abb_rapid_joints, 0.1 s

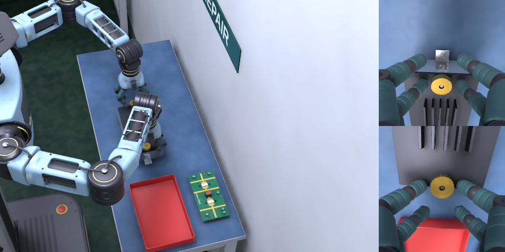R joints 92 38 -94 101 91 -87 58, 469 -125 868, 0 0 -100, 100 9 0, 34, tips 19 -25 131, 19 25 131, -19 24 130, -19 -24 130. L joints 90 36 -91 101 -90 89 68, 465 108 867, 0 0 -100, 100 5 0, 35, tips 19 25 131, 19 -25 131, -19 -26 131, -19 26 131. Torso joints 608. Base. Camera 253 -1244 2349, 19 61 -77, 96 -26 3
T_ROB_R: MoveAbsJ [92.1,38.1,-93.7,101.4,90.9,-87.2,57.8], vmax, fine, tool0;
T_ROB_R: g_MoveTo 34.2;
T_ROB_R: Set_thumb [19.0,-25.3,130.5];
T_ROB_R: Set_index [18.6,25.2,130.6];
T_ROB_R: Set_middle [-18.6,23.6,130.2];
T_ROB_R: Set_ring [-18.6,-23.7,130.4];
T_ROB_L: MoveAbsJ [90.0,35.7,-91.2,100.8,-90.0,88.6,67.9], vmax, fine, tool0;
T_ROB_L: g_MoveTo 34.7;
T_ROB_L: Set_thumb [18.6,25.4,131.4];
T_ROB_L: Set_index [18.6,-25.4,130.9];
T_ROB_L: Set_middle [-18.6,-25.8,131.3];
T_ROB_L: Set_ring [-18.6,25.5,130.9];
Set_torso [607.9];
Set_base [0.0,0.0,0.0];

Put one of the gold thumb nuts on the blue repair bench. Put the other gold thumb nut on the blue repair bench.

T_ROB_R: MoveAbsJ [91.4,38.9,-92.9,104.3,90.3,-87.7,99.0], vmax, fine, tool0;
T_ROB_R: g_MoveTo 34.7;
T_ROB_R: Set_thumb [19.0,-25.1,131.3];
T_ROB_R: Set_index [18.6,25.5,130.7];
T_ROB_R: Set_middle [-18.6,24.9,130.4];
T_ROB_R: Set_ring [-18.6,-24.9,130.6];
T_ROB_L: MoveAbsJ [89.8,34.0,-90.9,97.9,-90.4,88.7,27.1], vmax, fine, tool0;
T_ROB_L: g_MoveTo 34.9;
T_ROB_L: Set_thumb [18.6,25.1,131.4];
T_ROB_L: Set_index [18.6,-26.1,131.2];
T_ROB_L: Set_middle [-18.6,-26.4,130.9];
T_ROB_L: Set_ring [-18.6,25.7,130.8];
